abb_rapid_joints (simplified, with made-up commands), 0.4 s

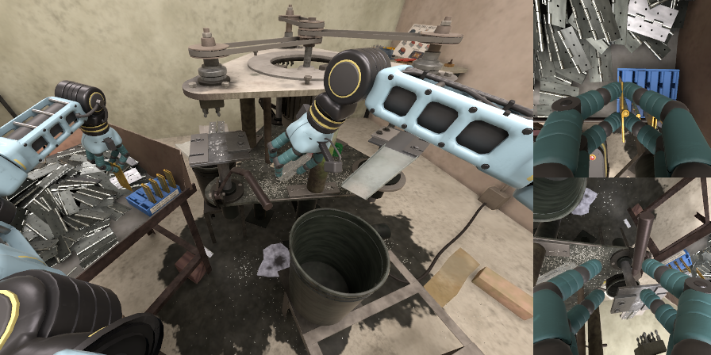R joints 109 -3 -87 66 110 -72 -70, 474 179 298, 9 44 -89, -78 58 21, 39, tips 19 -28 131, 19 28 131, -19 28 131, -19 -28 131. L joints 103 95 -92 74 -107 94 -24, 349 704 188, 1 25 -97, 100 -2 1, 0, tips 18 6 130, 19 -6 130, -19 -6 130, -19 6 130. Torso joints 517. Base. Head 29 40. Camera 128 44 572, 67 36 -65, 48 -88 0
T_ROB_R: MoveAbsJ [108.8,-2.7,-87.1,66.3,110.1,-72.4,-70.1], v10, fine, tool0;
T_ROB_R: g_MoveTo 39.5;
T_ROB_R: Set_thumb [18.6,-28.0,131.1];
T_ROB_R: Set_index [18.6,27.7,131.1];
T_ROB_R: Set_middle [-18.6,27.7,131.1];
T_ROB_R: Set_ring [-18.6,-27.7,131.1];
T_ROB_L: MoveAbsJ [102.9,94.7,-91.7,73.7,-107.3,94.2,-24.4], v10, fine, tool0;
T_ROB_L: g_MoveTo 0.0;
T_ROB_L: Set_thumb [18.4,5.6,130.5];
T_ROB_L: Set_index [18.6,-6.1,129.8];
T_ROB_L: Set_middle [-18.6,-5.6,129.6];
T_ROB_L: Set_ring [-18.6,6.2,130.3];
Set_torso [517.4];
Set_base [0.0,0.0,0.0];
Set_head [28.6,40.2];

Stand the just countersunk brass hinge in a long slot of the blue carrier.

T_ROB_R: g_MoveTo 39.9;
T_ROB_R: Set_thumb [18.6,-27.9,131.2];
T_ROB_R: Set_index [18.6,28.2,131.3];
T_ROB_R: Set_middle [-18.6,28.2,131.3];
T_ROB_R: Set_ring [-18.6,-28.2,131.3];
T_ROB_L: MoveAbsJ [97.3,95.3,-96.3,74.2,-104.9,84.9,-22.3], v150, fine, tool0;
T_ROB_L: Set_thumb [18.4,-13.8,119.3];
T_ROB_L: Set_index [18.6,21.0,112.0];
T_ROB_L: Set_middle [-18.6,20.4,113.5];
T_ROB_L: Set_ring [-18.6,-21.9,112.1];
Set_base [-0.1,-0.1,0.0];
